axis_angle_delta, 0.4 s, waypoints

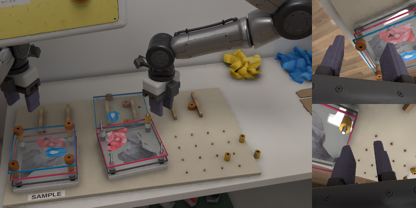R 79 -278 920, 0 0 -100, 49 -87 0, 31. L 164 76 965, 0 0 -100, -71 -71 1, 56. Base. Camera -801 46 1628, 76 -26 -60, -33 -94 0

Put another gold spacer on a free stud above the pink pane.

right position: -6.3 -13.6 -1.7; rotation: 0.02 -0.01 -1.00 10.9
left position: 0.0 0.0 0.0
base: 0.0 0.0 0.0
